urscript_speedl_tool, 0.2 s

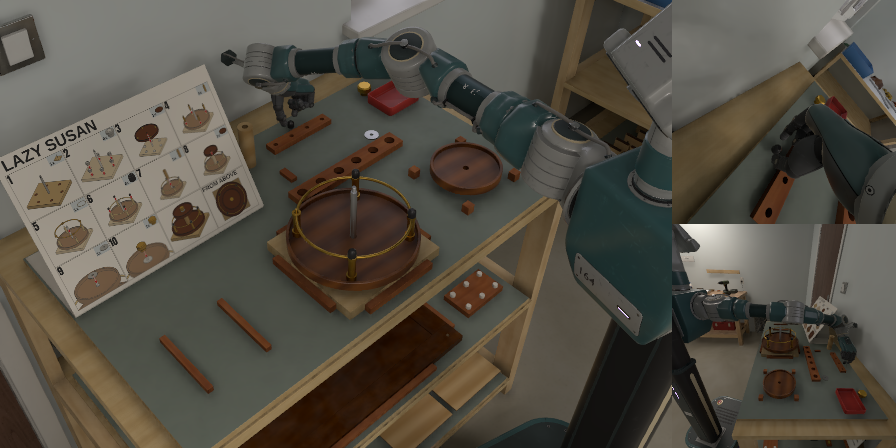R -107 1022 1379, -1 100 0, 53 0 85, 14, tips 15 26 124, 16 67 125, 6 44 74, -10 40 66, -21 39 60. Base. Camera 1066, 0 70 71, 100 0 0

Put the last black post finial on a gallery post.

speedl(in_tool([-0.003, 0.001, 0.057, 0.00, 0.00, 0.00]), a=5)
rq_move(218)
set_thumb([0.000, 0.000, 0.000])
set_index([0.000, 0.000, 0.000])
set_middle([0.000, 0.000, 0.000])
set_ring([0.000, 0.000, 0.000])
set_little([0.000, 0.000, 0.000])
set_base([0.000, 0.000, 0.00])
